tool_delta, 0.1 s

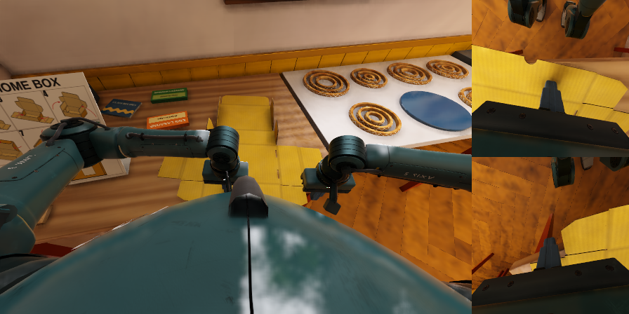R 236 485 203, 7 100 0, -99 7 7, 0. L -25 476 221, 0 100 0, -100 0 6, 0. Base. Head 3 55. Camera 491, 0 81 58, 100 0 0

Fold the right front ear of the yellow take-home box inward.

R498515499 L500501508500500500501 B500500500
